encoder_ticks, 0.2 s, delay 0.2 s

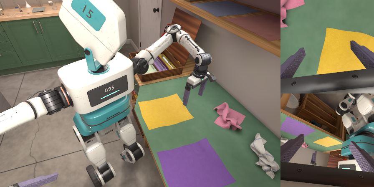R joints 128 66 -123 77 -28 100 -91, 415 -315 245, -19 72 -67, -97 -26 0, 128. L joints 20 111 -16 119 110 -85 22, 316 438 135, 0 0 -100, 0 -100 0, 128. Torso joints 281. Base. Camera 713 -246 812, -60 45 -66, 61 79 -1
3505,2801,648,2922,1730,3185,1012,128,2279,3312,1868,3407,3299,1078,2298,128,281,0,0,2048

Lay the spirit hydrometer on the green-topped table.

3508,2802,648,2923,1728,3185,1013,128,2282,3313,1865,3408,3300,1079,2297,128,281,-38,0,2048
